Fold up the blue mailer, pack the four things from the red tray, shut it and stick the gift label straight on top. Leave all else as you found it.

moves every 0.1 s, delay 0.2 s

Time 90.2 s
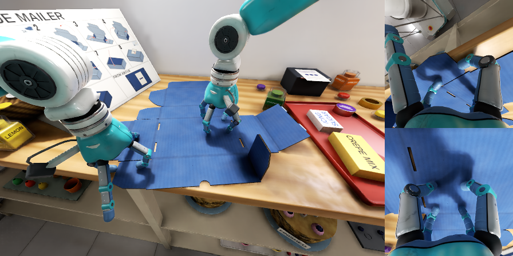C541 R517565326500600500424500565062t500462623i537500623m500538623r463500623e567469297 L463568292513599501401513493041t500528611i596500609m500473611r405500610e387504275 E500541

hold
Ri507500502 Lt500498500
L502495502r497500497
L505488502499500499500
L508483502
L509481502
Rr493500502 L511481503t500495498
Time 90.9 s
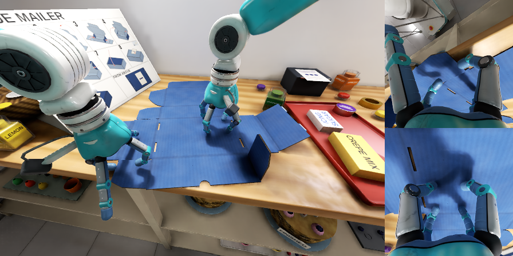C541 R517565326500600500424500565062t500462623i537500623m500538623r463500623e568469297 L464565292514599501401514492043t500529613i596500609m500473611r406500610e387503275 E500541

L513482503t500493497
L515484503t500492497
Ri508500502 L518486503t500491496
L520489503500501500500t500490497
L521493503t500491498
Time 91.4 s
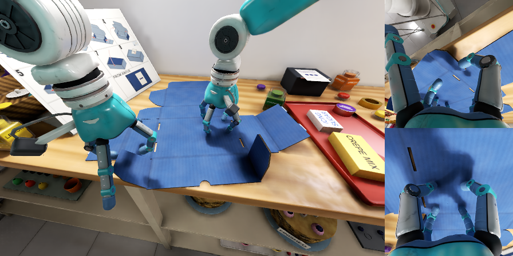C541 R517565326500600500424500565062t500462623i537500623m500538623r463500623e568469297 L469555292513599501401513492043t500530612i596500609m500473611r406500610e390499279 E500541

L521498504499500501500
Rm500506500 L520503504499500502500t500499502
L519508504500500500500t500503504
Rm500505500r492500501 L518511504500500497500t500506506
L519511503500499494500t500509508
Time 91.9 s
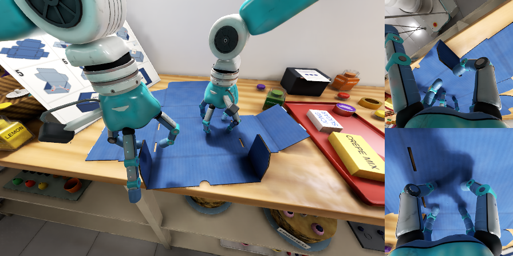C541 R517565326500600500424500565063t500462623i537500623m500539623r463500623e567469297 L480552293511599500401511493031t500517605i596500609m500473611r406500610e401499285 E500541

Ri509500502m500501501 L523507503501499491500t500506504
Rm500500501 L524508503501500489500t500505503
Rt500499500r492500502 L522513503501500488500
Rm500499501 L519516503500500491500t500502500
Rm500498501r492500502 L514518502500500496500t500500499
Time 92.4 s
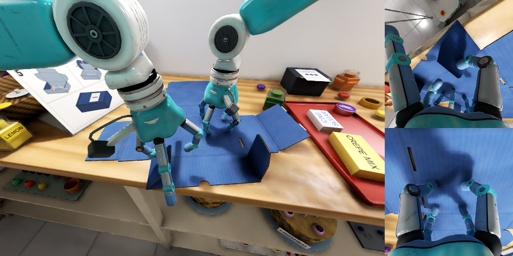C541 R517565326500600500424500565066t500462623i537500623m500541623r463500623e567469297 L491557294525597502403525493041t500528613i596500609m500473611r406500610e406505284 E500541

L508514502
Rm500497500 Lt500499499
Ri509500502m500496500
L500501502t500499500
Rm500495500 Lt500498500m500501500r498500498
Rt500501500 L496495499500500501500t500494500m500505500
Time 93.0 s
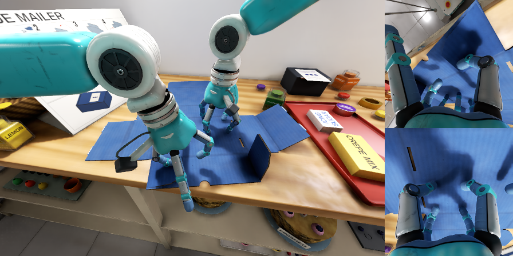C541 R517565326499600500424499565065t500462623i537500623m500541623r462500623e568469297 L497564294531595502405531493041t500528611i596500609m500473611r406500610e409510282 E500541

Ri510500502m500494500 L490487496499500503500
Rr491500502 L486484496499500505500m500505500
Rm500493500 L486487497499500506500t500497500m500505500
Rm500493500 L486491498499500506500t500497500m500505500
Rm500492499 L486493499499500506500t500497500m500505500
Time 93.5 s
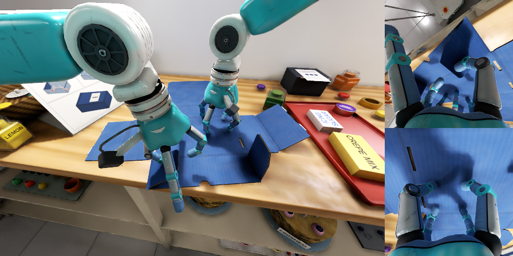C541 R517565326499600500424499565065t500462623i538500623m500540623r462500623e568469297 L492559292525597501404525493030t500522611i596500609m500478611r406500610e407507283 E500541

L487494499499500506500t500497500m500505500
Rm500493499 L488495499500500507500t500496500m500505500
Rm500499500 L488497498500501506500t500496500m500505500
Rm500503500 L488499497499500505500t500496500m500505500
Rm500504501 L489500497499500505500t500496500m500505500
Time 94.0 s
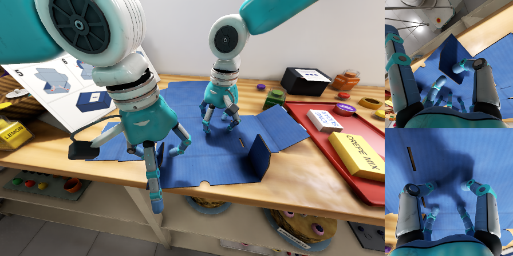C541 R517565326500600500424500565057t500462623i538500623m500533623r462500623e567469297 L485555291514599501401514493018t500517611i596500609m500485611r406500610e405503285 E500541

L491500497499500505500t500496500m500505500
Rm500503500 L492499497499500504500t500495500m500505500
L491499497500500504500t500495500m500505500
L491500497500500504500t500495500m500506500
Ri510500502m500501500 L492500497499500504500t500495500
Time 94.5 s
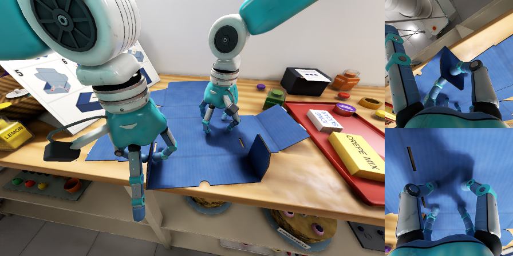C541 R517565326500600500424500565060t500462623i538500623m500536623r462500623e567469297 L479555288505600500400505493005t500510611i596500609m500492612r406500611e404501285 E500541

L494500498499500503500t500499499m500502498
Lt500496496i499500501m500507493r499500499
Lt500493493i496500503m500513488r502500501
Lt500490491i493500505m500515486r505500504
Lt500491492m500514488r505500504
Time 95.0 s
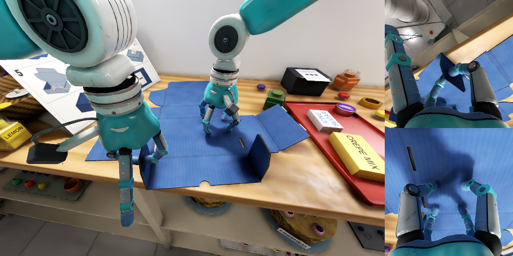C541 R517565326500600500424500565062t500462623i538500623m500538623r462500623e567469297 L476556287500600500400500492000t500507611i596500609m500495611r406500611e403500285 E500541

Li495500504r504500503
L500497504i494500504r503500502
L500492510
L499490517i494500504
L499491520t500490493i494500503m500515488
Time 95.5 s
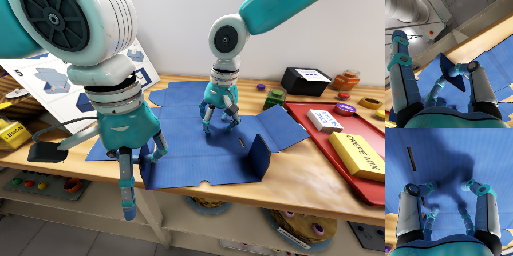C541 R517565326500600500424500565062t500462623i538500623m500538623r462500623e567469297 L476555288500600499400500493000t500507610i587500616m500495611r415500618e404500285 E500541

Ri511500502r490500502 L498493522i494500503r499500499
L499494523t500490492i494500503
L499498524i495500503m500515487
L499501524
L499505523
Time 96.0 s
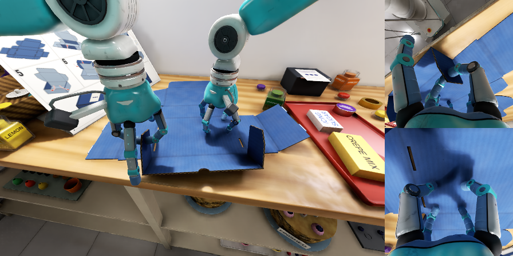C541 R516565326500600500425500566062t500462623i538500623m500538623r462500623e567469297 L475552297500600499400500493000t500507611i579500620m500495611r419500620e404497287 E500541

L499508522
L499510520
L499513518
L499511513
Lt500491494i499500500m500516486
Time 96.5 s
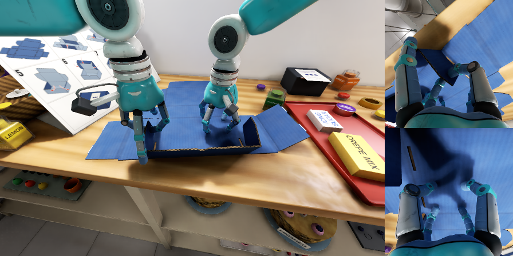C541 R516565326500600500425500566062t500462623i538500623m500538623r462500623e567469297 L475554308500600499400500493000t500506610i576500622m500495612r420500620e405496288 E500541

L500504503
hold
hold
L500500502500500500500
hold
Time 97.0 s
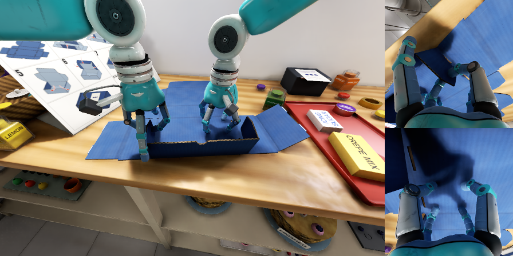C541 R516565326500600500425500566062t500462623i538500623m500538623r462500623e567469297 L475556310501600499400500493000t500506610i577500621m500495612r420500620e406496288 E500541

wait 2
Rt500500501
L500500501500500500500
hold
L500500502
hold
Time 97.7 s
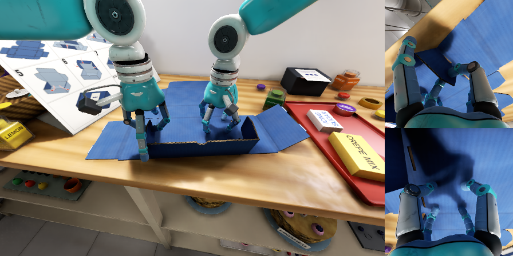C541 R516565326500600500425500566062t500462623i538500623m500538623r462500623e567469297 L475556310501600499400500493000t500506610i577500621m500495612r420500620e406496288 E500541

Rr491500502 Lt500494496m500511491r497500498
Lt500499499i499500500m500503498r499500500
Lt500501500i500500501m500499500
Lt500503500i501500500m500497500
Ri512500503 Lt500504500i499500500m500496500
Lt500506500i501500499m500493500r498500499
Rt500500499 Lt500514501i505500497m500486500r491500494
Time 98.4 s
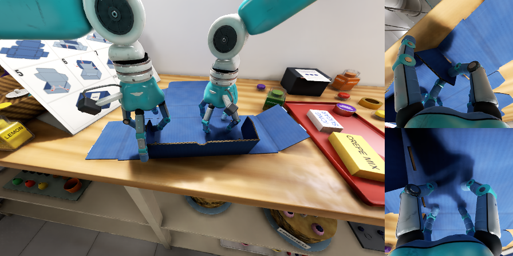C541 R516565326500600500425500566062t500462624i538500623m500538623r462500623e567469297 L475555310501600499400500493001t500508611i579500620m500493612r420500620e406496288 E500541

Ri512500502r491500502 Lt500517501i511500494m500482499r489500492
Lt500513501i511500492m500486500r492500495
Li509500493m500491500r492500493
Li507500493
Li507500493r494500495
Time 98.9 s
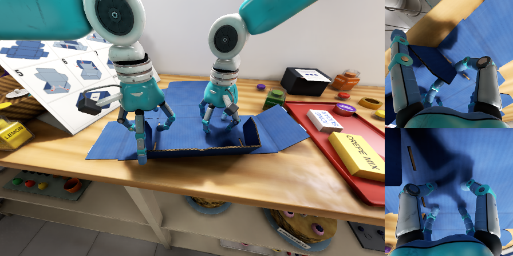C541 R516565326499600500425500566062t500463623i537500623m500538623r462500623e567469297 L474556310500600499400500493035t500525612i592500612m500477611r412500615e406496288 E500541

Li508500493
Li507500493
Li501500499r499500499
Li497500503
L500497501
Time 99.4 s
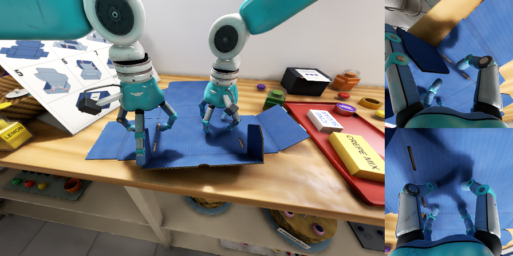C541 R516565326499600500425499566062t500462623i538500623m500538623r462500623e567469297 L474556310501600499400500493041t500527612i599500606m500473611r404500609e406496288 E500541

L500488504
L498478507501500500500
Ri512500501 L492468508501501499500
L481467507500503496500
Ri512500501 L465479503499506493500
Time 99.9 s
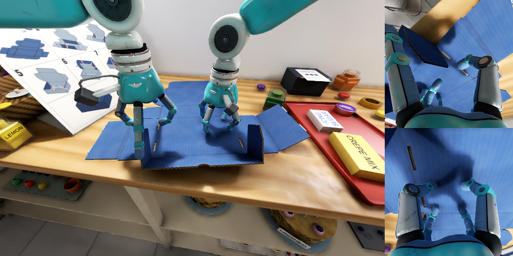C541 R516565326499600500425499566062t500462623i538500623m500538623r462500623e567469297 L474551311501600500400501493041t500527612i597500608m500473611r404500608e405494289 E500541

L452496500500507491500
Rr490500502 L448510499500506492500
L451519498500504495500
L457526498
Ri511500502 L465531499
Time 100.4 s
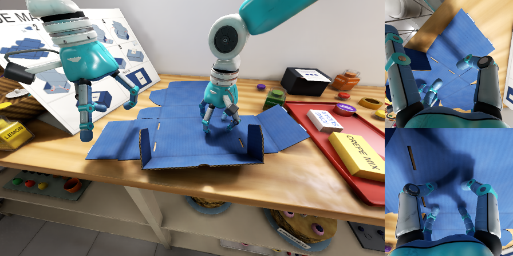C541 R517565326500600501425500566062t500462623i538500623m500538623r463500623e567469297 L455543312513599499401513503041t500527612i596500608m500473611r404500608e384489279 E500541

L477533500
Rr490500502 L488532501
L496528501
L499521501
L500511500
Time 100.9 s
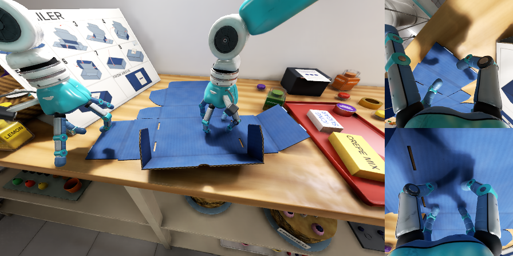C541 R517565326500600501425499566062t500462623i538500623m500538623r462500623e567469297 L439560311514599499401514504041t500527612i596500608m500473611r404500608e375494268 E500541

Ri511500503
hold
hold
Ri511500503r490500502
hold
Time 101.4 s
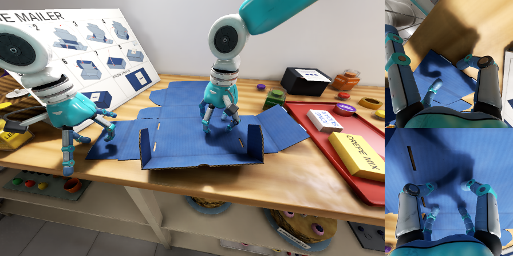C541 R516565326500600500425499566062t500462623i538500623m500538623r462500623e567469297 L439565311514599499401514504041t500527612i596500608m500473611r404500608e375497268 E500541

L500500503
L500500504
hold
hold
hold
Ri512500502 L500501501
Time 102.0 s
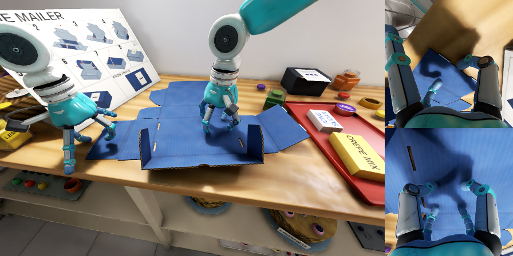C541 R516565326499600500425499566062t500462623i537500623m500538623r462500623e567469297 L439566312514599499401514504041t500527612i596500608m500473611r404500608e376497268 E500541

L500504500
L499506499
L499504500
L501502501
L503502501
Rr491500502 L505502501t500500499
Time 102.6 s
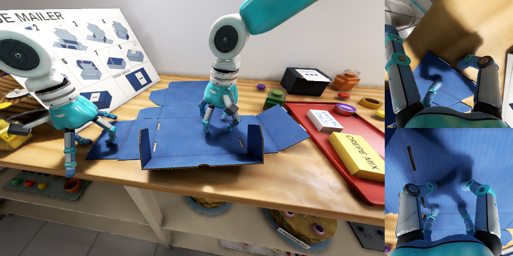C541 R516565326499600500425499566062t500462623i538500623m500538623r462500623e567469297 L439567311514599499401514504040t500527612i596500608m500473611r404500608e376498268 E500541

L506501501
L506501501
L505500502t500500501
L505500502
L506501502
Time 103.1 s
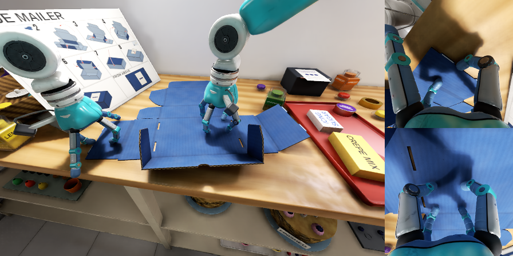C541 R516565326499600500425499566062t500462623i538500623m500538623r462500623e567469297 L441568311514599499401514504040t500527610i596500608m500473611r404500608e377499269 E500541

L499500501500500500500
Lt500497501
Ri513500501
hold
hold
